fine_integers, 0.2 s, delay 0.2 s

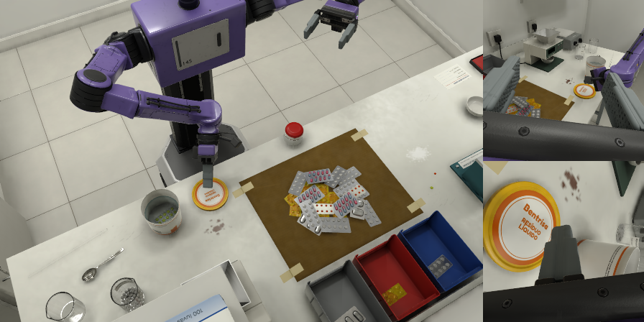R 535 -181 64, 68 -38 -63, 54 -33 78, 0. L 428 249 374, 51 -86 -7, -86 -50 -14, 94. Camera 1092 -360 1181, -45 24 -86, 47 88 0
53478,-18106,6369,20171,11450,5675,0,42805,24915,37400,16201,-10807,16386,9400

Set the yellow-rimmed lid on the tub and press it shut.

53621,-17980,6265,19873,11432,5553,34,42746,24833,37444,16191,-10815,16389,9400
